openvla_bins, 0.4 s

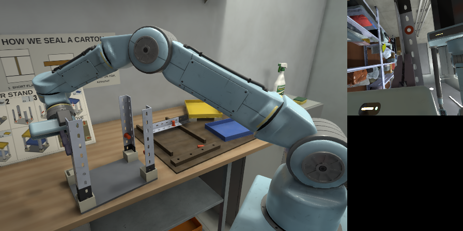R -262 87 554, 41 87 -28, 79 -19 58, 2. Base. Camera 480, -1 -93 -38

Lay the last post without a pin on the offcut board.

117 131 122 140 147 118 0 128 128 128
